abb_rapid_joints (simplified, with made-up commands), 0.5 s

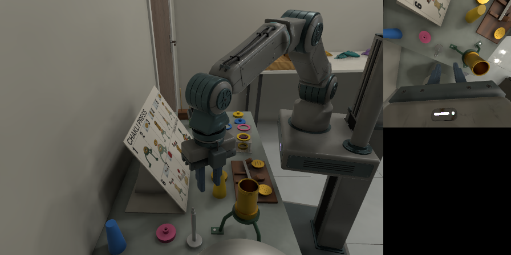R joints -63 45 -5 62 3 73 108, 375 558 207, 0 0 -100, -75 -66 0, 30. Torso joints 524. Base. Camera 291 984 607, 23 -83 -50, -97 -25 -4
MoveAbsJ [-63.0,45.0,-4.7,62.1,3.4,73.2,107.6], v10, fine, tool0;
g_MoveTo 30.4;
Set_torso [524.2];
Set_base [0.0,0.0,0.0];

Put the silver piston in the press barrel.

MoveAbsJ [-58.1,54.1,1.3,51.2,-1.3,74.5,77.4], v150, fine, tool0;
